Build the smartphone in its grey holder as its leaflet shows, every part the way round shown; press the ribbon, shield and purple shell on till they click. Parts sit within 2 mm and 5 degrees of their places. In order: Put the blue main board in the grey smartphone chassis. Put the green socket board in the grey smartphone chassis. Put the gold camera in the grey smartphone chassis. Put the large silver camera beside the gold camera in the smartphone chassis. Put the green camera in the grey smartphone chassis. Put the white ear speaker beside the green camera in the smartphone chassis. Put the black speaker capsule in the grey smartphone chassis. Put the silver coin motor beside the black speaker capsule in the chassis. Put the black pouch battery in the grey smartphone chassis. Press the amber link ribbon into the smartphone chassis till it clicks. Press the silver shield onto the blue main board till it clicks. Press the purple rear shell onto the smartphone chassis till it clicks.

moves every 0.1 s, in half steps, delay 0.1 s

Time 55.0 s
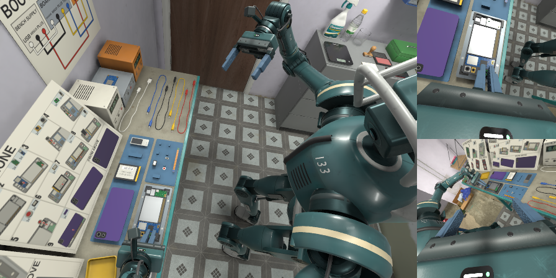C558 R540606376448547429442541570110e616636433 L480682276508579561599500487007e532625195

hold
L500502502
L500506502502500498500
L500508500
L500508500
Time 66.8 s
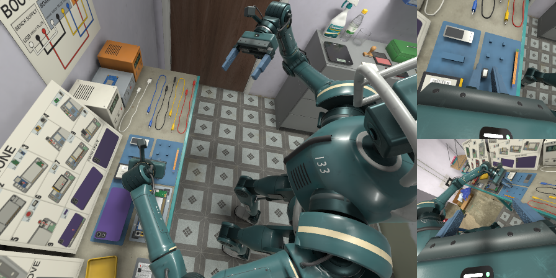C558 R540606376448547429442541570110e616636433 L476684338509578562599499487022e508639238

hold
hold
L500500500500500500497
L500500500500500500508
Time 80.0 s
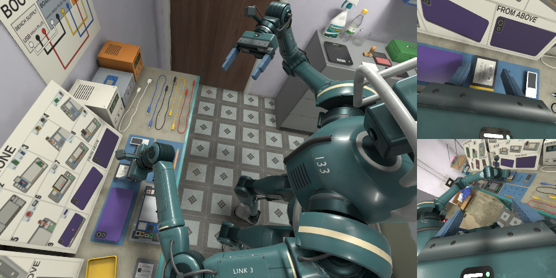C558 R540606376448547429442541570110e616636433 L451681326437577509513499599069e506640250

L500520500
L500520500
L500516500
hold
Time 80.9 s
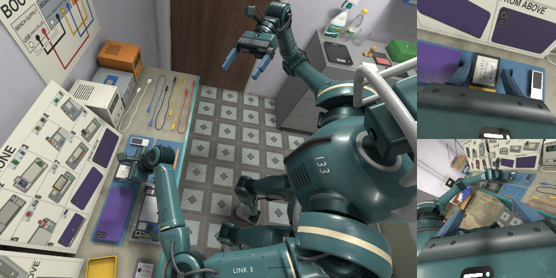C558 R540606376448547429442541570110e616636433 L451685326437577509513499599065e507642250

L500500500500500500496
hold
L500500500500500500496
hold
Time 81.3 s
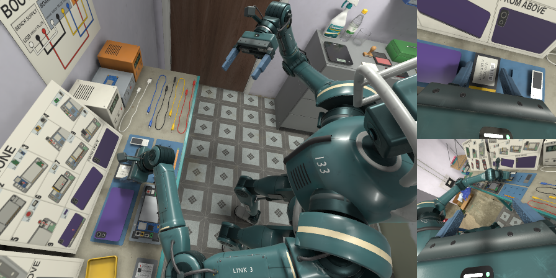C558 R540606376448547429442541570110e616636433 L451685326437577509513499599060e507642250

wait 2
L500500500500500500496
L500494500500502500500
L500484498500508500500
L503478495500516500500
L510476490500526500500e498480457
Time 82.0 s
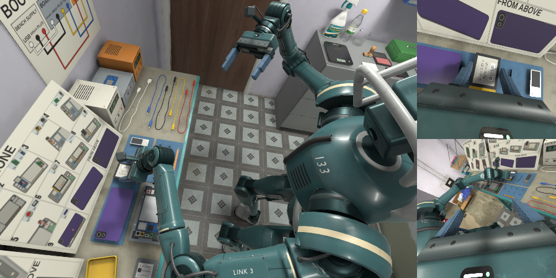C558 R540606376448547429442541570110e616636433 L451683326437577511517500599060e507641249

L515478484500534500500e501476442
L518484479500538500500
L521488475500538500500
L522490472500536500500
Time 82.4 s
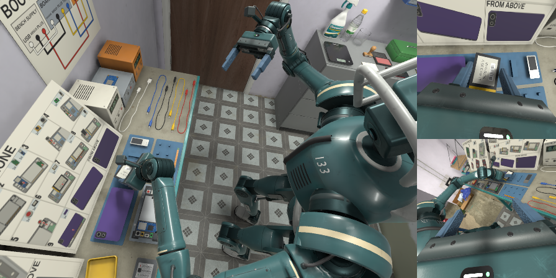C558 R540606376448547429442541570110e616636433 L455679322442577527542500591060e507637237

L524492472500536500500
L524494472500538500500
L524494472500538498500
L524494472500536498500
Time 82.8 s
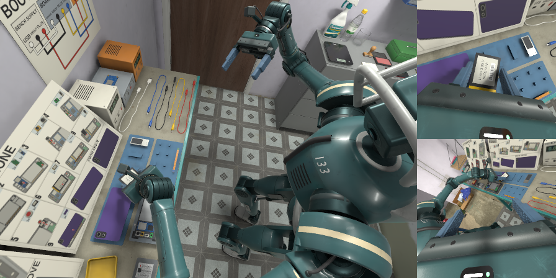C558 R540606376448547429442541570110e616636433 L459677317450577540563500577060e511634224

L524496472502536500500
L526498469502538500500
L526500469500538500500
L524500470500538500500
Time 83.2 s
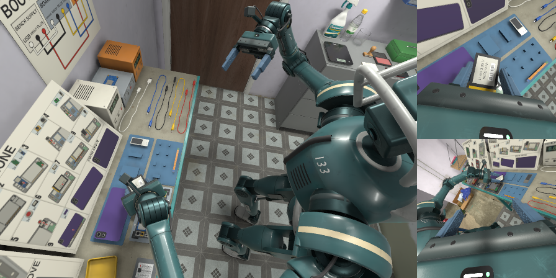C558 R540606376448547429442541570110e616636433 L466677309466577554585499553060e516631213

L524502470500538500500
L524502470500538500500
L524504472500538500500
L524506472498538500500
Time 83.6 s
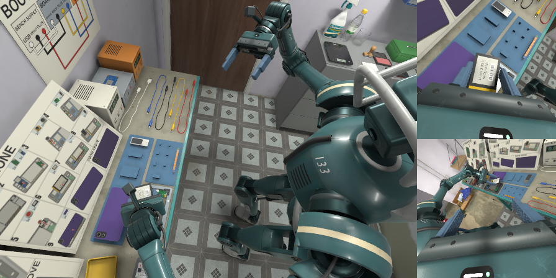C558 R540606376448547429442541570110e616636433 L471677303483577562596500527060e520629207

L523508474498536500500
L521510477500536500500
L516510482500532500500
L509510488500526500500
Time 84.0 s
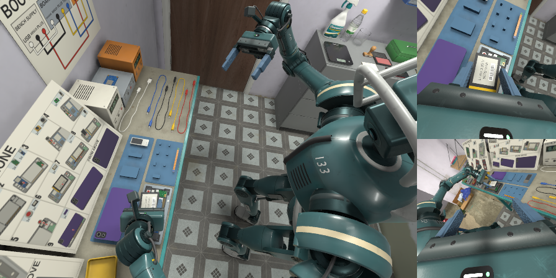C558 R540606376448547429442541570110e616636433 L476679298499577564600500502060e522629204

L507512494500520500500
L503514497500512500500
L502510500
hold
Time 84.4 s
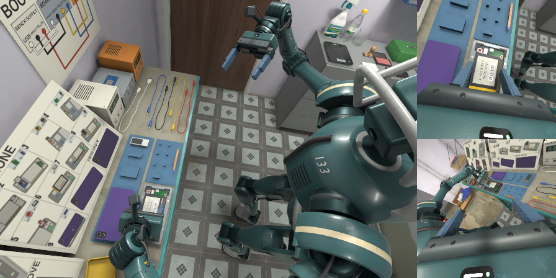C558 R540606376448547429442541570110e616636433 L477681296509577563599500487060e522630205

hold
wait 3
L500504498
L500508498
L500508498
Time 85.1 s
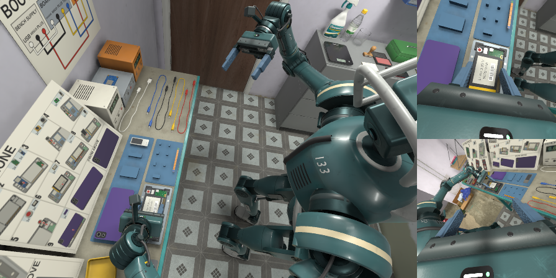C558 R540606376448547429442541570110e616636433 L478682296508577563599500487060e522630206

L500504500
L500502500
L500502500500500500514
L500500500500500500509
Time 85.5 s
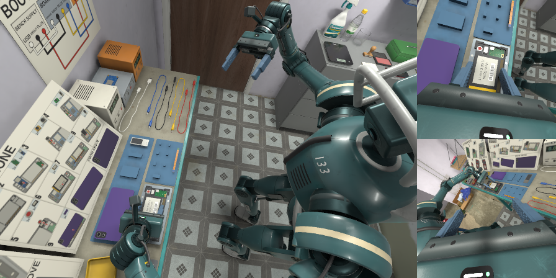C558 R540606376448547429442541570110e616636433 L478683296509577563599500487060e522631206

hold
hold
hold
hold
L500490500500496500500
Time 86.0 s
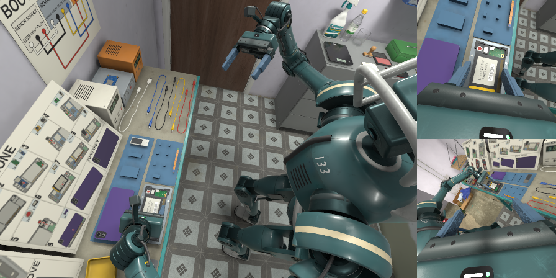C558 R540606376448547429442541570110e616636433 L478683296509577563599500487069e522631206

L501480504500488500540
L503478514500478500540
L507480523500470498539
L509482531500464498500
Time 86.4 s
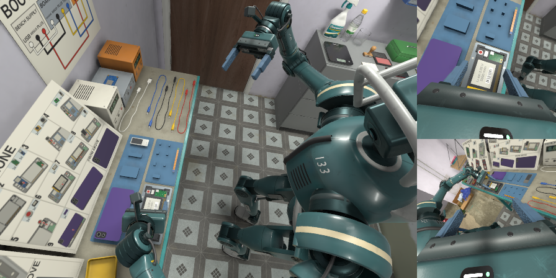C558 R540606376448547429442541570110e616636433 L478679298501577564600499499084e523629204

L512488536500464500500
L513492538498464500500e490490509
L513494540498462498500e484496518
L516494542500462498500
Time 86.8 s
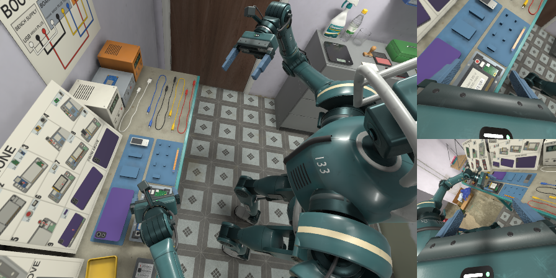C558 R540606376448547429442541570110e616636433 L481677306483578561596500527110e522627205

L516496544500464498500
L514498544500464500500
L514500544500462500500
L516500544500462498500
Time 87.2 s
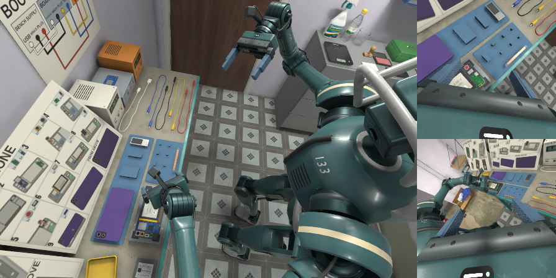C558 R540606376448547429442541570110e616636433 L484676316468578553585499553110e517630212

L516500544500462500500
L514502542500462500500
L516502544500462498500
L516504542498462498500
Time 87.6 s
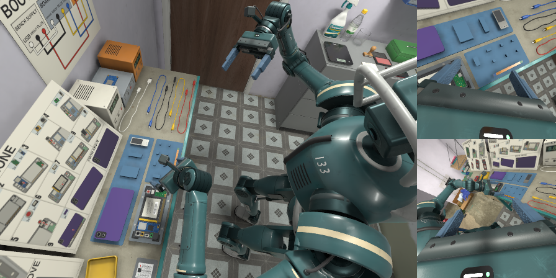C558 R540606376448547429442541570110e616636433 L487676325454578542566499575110e511637225

L516506542498464500500e482518584
L515506540500464500500
L515508538500464498500
L514512534498464498500
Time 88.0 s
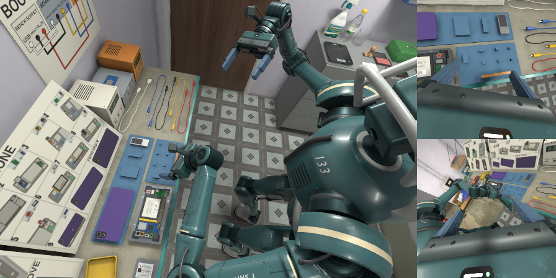C558 R540606376448547429442541570110e616636433 L491678334445579527542499591110e507641244

L513510530498466500500e499502574
L509510523500472500500e495484559
L505510513500476500500e495482542
L503512505500484498500e498488527
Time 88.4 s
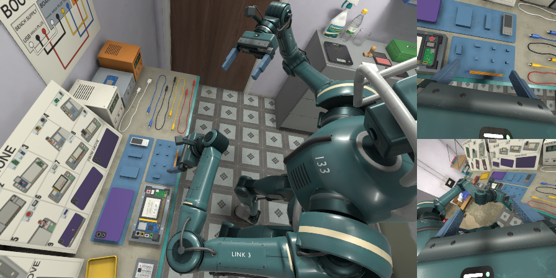C558 R540606376448547429442541570110e616636433 L493680340440579512519499598110e507642260

L502510502500492498500e499490513
L500506500500496500500e499494506
hold
hold
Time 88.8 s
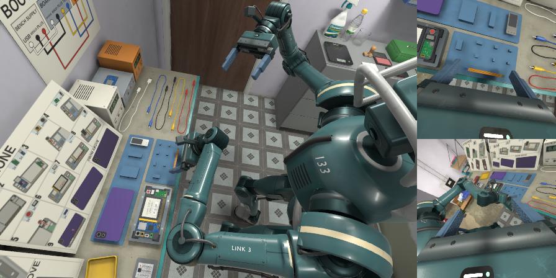C558 R540606376448547429442541570110e616636433 L493682341440580508513499599110e507640264

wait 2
L500510502
L501520504e498496502
L500520502e497490503
L498514500e496490501
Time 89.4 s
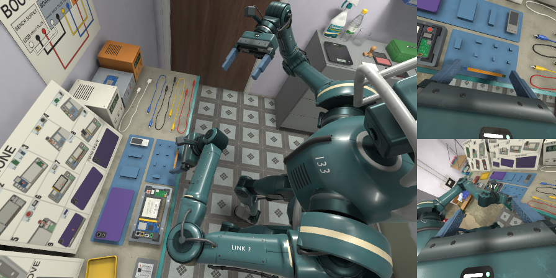C558 R540606376448547429442541570110e616636433 L493684341440580508513499599110e507640264

L500510500
hold
hold
L500500500500500500497
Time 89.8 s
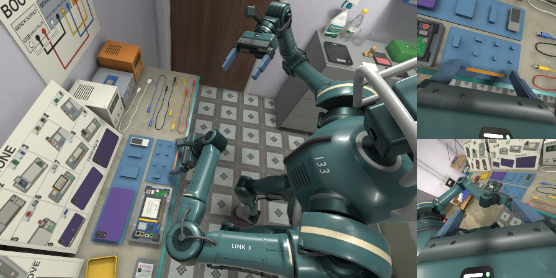C558 R540606376448547429442541570110e615636433 L493686341440580508513499599110e506639265

hold
L500500500500500500497
hold
L500500500500500500497
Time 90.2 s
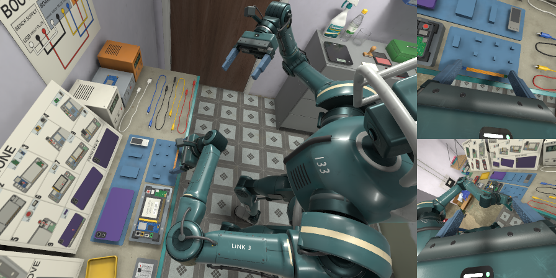C558 R540606376448547429442541570110e615636433 L493686341440580508513499599104e506639265

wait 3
L500498498
L499484494
L496470484
L492468457
L488472429
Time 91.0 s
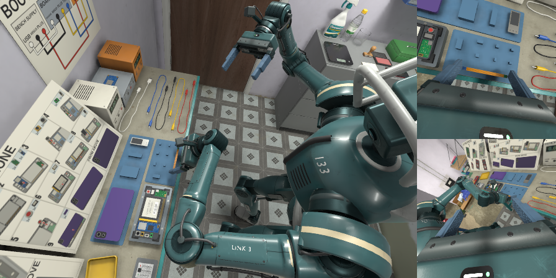C558 R540606376448547429442541570110e615636433 L493683339440579508513499599104e505637263

L483478409
L480486402
L479492400
L482498402e521478395
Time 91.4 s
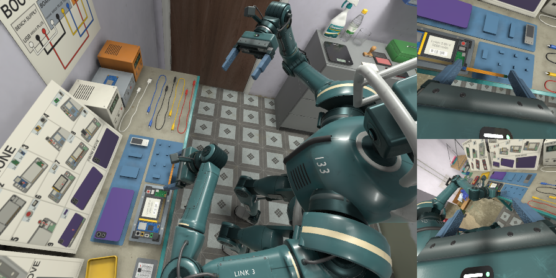C558 R540606376448547429442541570110e615636433 L490678321440579509513499599104e505634243

L483504407e528476405
L486508419
L489512435
L490516449
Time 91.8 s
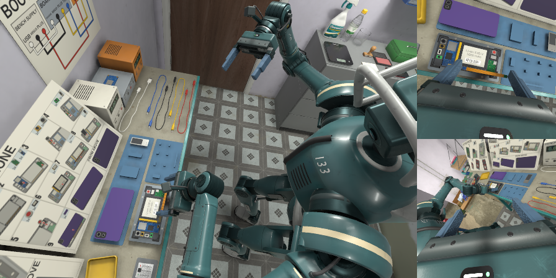C558 R540606376448547429442541570110e616636433 L486678302440579509513499599104e511629221

L493518469
L496518484
L499512494498500500500
hold
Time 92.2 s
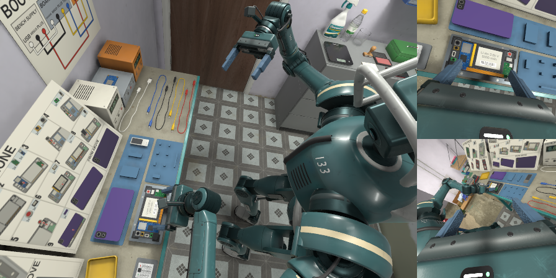C558 R540606376448547429442541570110e616636433 L484682293440579508513499599104e515629214

hold
hold
L500500500
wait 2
L498504502
L497508505
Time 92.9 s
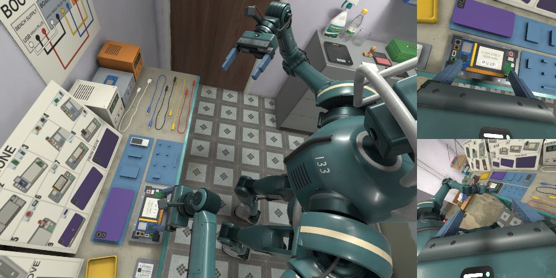C558 R540606376448547429442541570110e616636433 L484682292440579508513500599104e515629214

L499508504
L500504500
L500504500
L500504500
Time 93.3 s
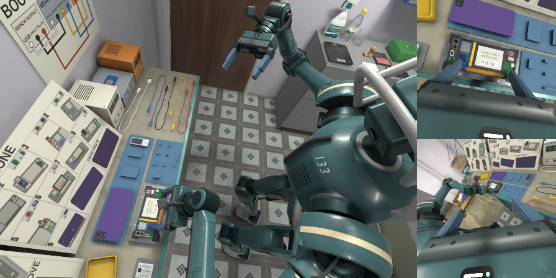C558 R540606376448547429442541570110e616636433 L484684293440579508513500599104e515630215

L500504500
L500504500
L500504500
L500504500
L500504500
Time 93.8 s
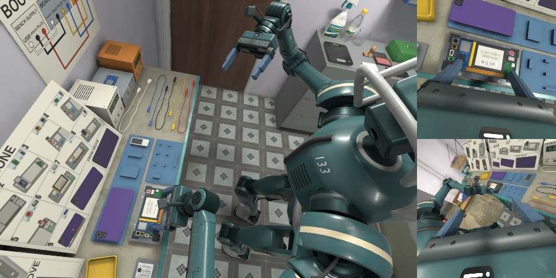C558 R540606376448547429442541570110e616636433 L484684293440579508513500599104e515630215

hold
L500502500
L500500500502500500506
hold
L500500500500500500500
hold
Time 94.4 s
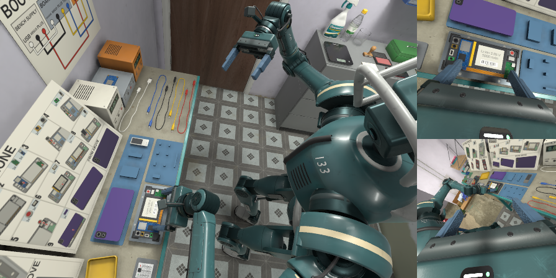C558 R540606376448547429442541570110e616636433 L484685293440579509513499599104e515630214

hold
hold
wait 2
L497482507
L493468516500500500460
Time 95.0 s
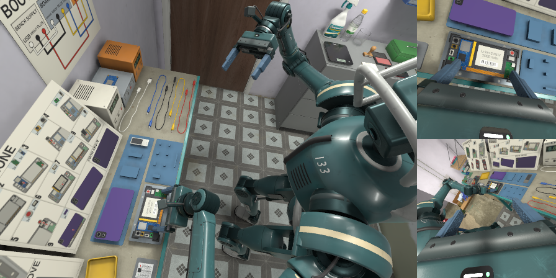C558 R540606376448547429442541570110e616636433 L484685293440579508513499599110e515630214

L483468543500500502460
L472476568500500502460
L466482584500500502460e463500580
L463486589500500502460
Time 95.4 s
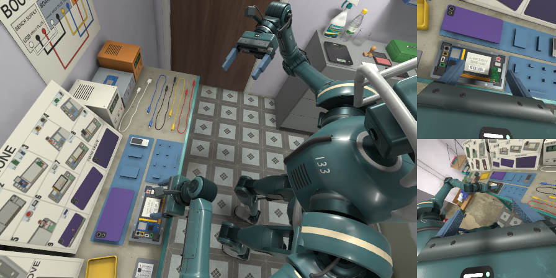C558 R540606376448547429442541570110e616636433 L480678302439579509513499599088e511630223

L464492592500500502461
L464496592500500502500
L462498593
L462500593501500504500
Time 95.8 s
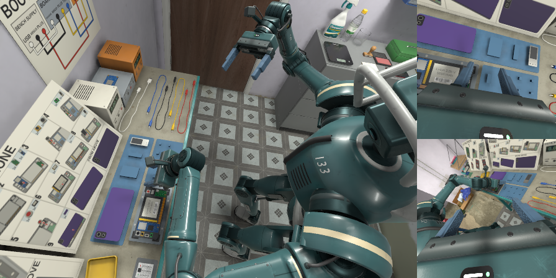C558 R540606376448547429442541570110e616636433 L472676322438578508513500599052e504631243

L462504593
L463506590
L466506584500502502500
L470508575501502504500
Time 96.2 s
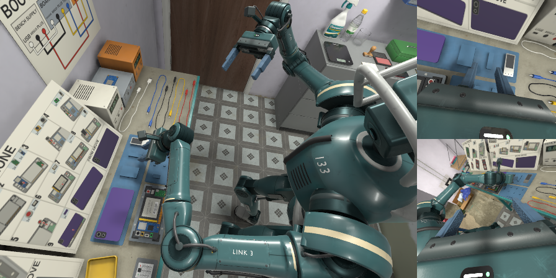C558 R540606376448547429442541570110e616636433 L465677340437578508512500599040e504632264

L475510561
L481512550
L487516532
L491518516
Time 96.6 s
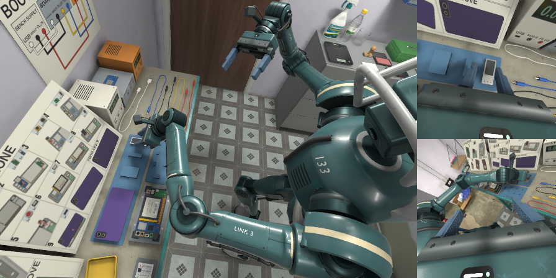C558 R540606376448547429442541570110e616636433 L458679357436577508513500599040e508632279

L495512507
L498504502500500502500
hold
hold
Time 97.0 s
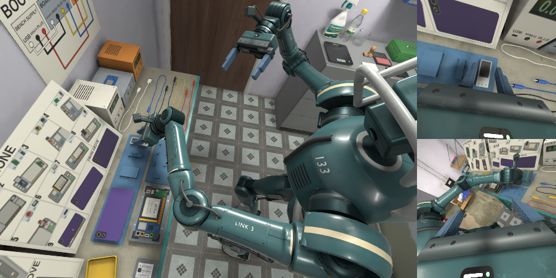C558 R540606376448547429442541570110e616636433 L457681359436576508513500599040e509633282

hold
L500512498
L500520498
L500522500
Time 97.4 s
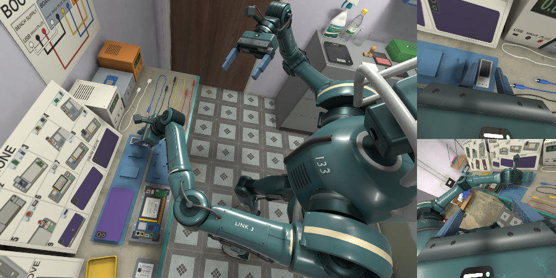C558 R540606376448547429442541570110e616636433 L457682359436576509513500599040e509633282

L500516502
L500510500
hold
hold
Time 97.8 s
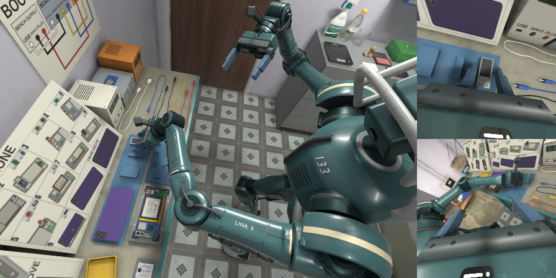C558 R540606376448547429442541570110e616636433 L457686359436576508513500599040e510635282

L500500500502500500497
hold
hold
L500500500500500500497
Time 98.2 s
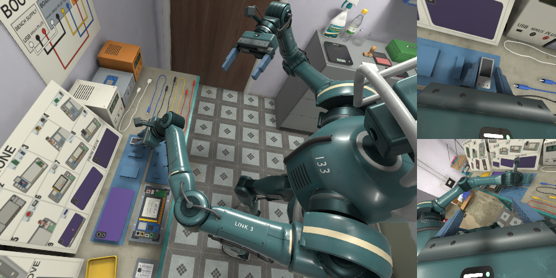C558 R540606376448547429442541570110e616636433 L457686359436576509513499599037e509635282

hold
L500500500500500500497
hold
L500500500500500500497
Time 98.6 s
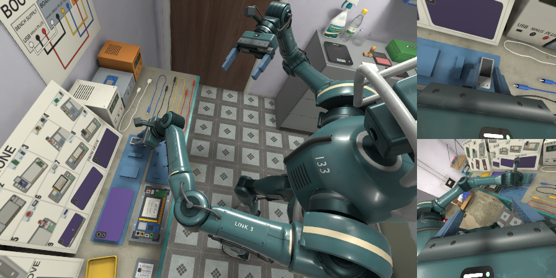C558 R540606376448547429442541570110e616636433 L457686359436576509513499599031e509635282

hold
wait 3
L502496500
L503486493
L502474483
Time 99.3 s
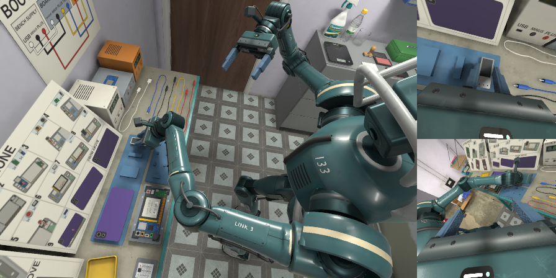C558 R540606376448547429442541570110e616636433 L457686359436576509513499599030e509635282

L509472457
L515476431e475484426
L517480414
L519486405
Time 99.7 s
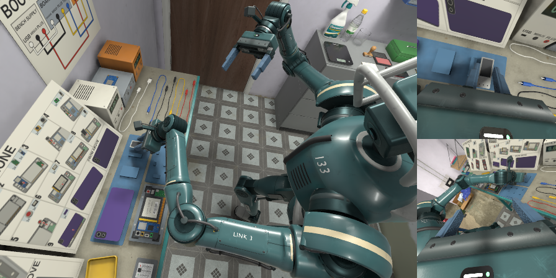C558 R540606376448547429442541570110e616636433 L459680350436576509513499599030e505633271

L521490403
L520494401
L520496401
L520498401
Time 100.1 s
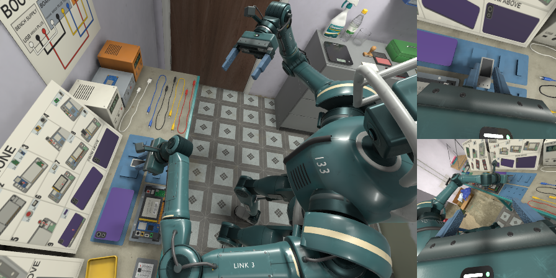C558 R540606376448547429442541570110e615636433 L464678329435576510513499599030e504631249

L522500401
L523502402
L521504403
L519504405e539478411
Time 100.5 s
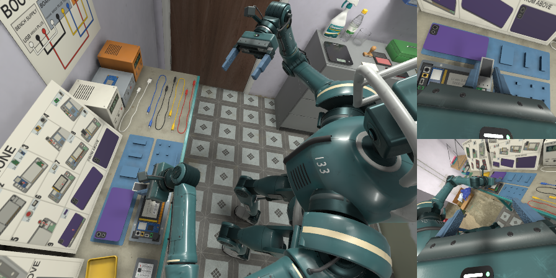C558 R540606376448547429442541570110e615636433 L469677307435576509513499599030e508630227

L517506414
L516508425
L514512437
L512514452
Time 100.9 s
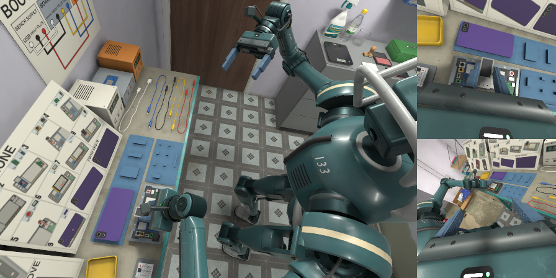C558 R540606376448547429442541570110e616636433 L473678288435576509513499599030e518626209

L507516470
L503518485
L501512494498500498500
hold
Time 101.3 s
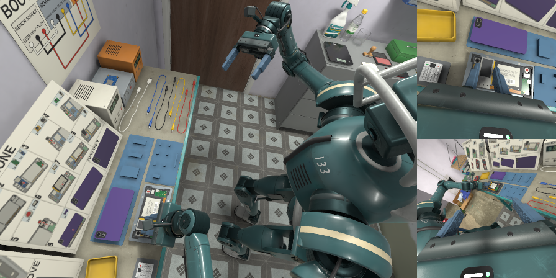C558 R540606376448547429442541570110e616636433 L475682280436576509513499599030e523626203

L500500500500500500500
hold
hold
L500502502
L498506502
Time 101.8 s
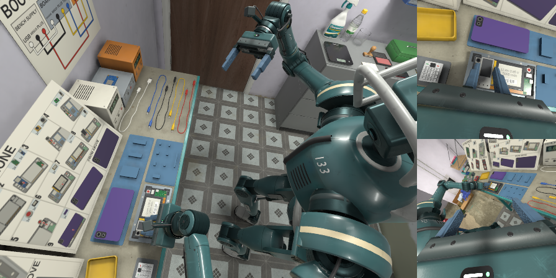C558 R540606376448547429442541570110e616636433 L475682280436576509513500599030e523626203

L498506502
L500504500
L502502500
L502502500500500500510
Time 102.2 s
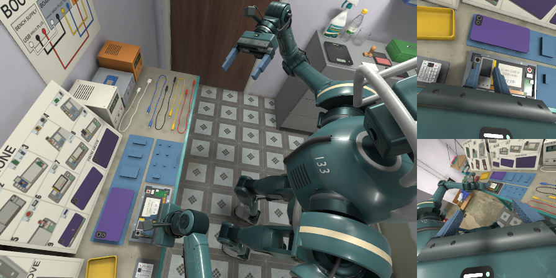C558 R540606376448547429442541570110e616636433 L475683280436576509513500599030e523626203

hold
L500500500
hold
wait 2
L500494500
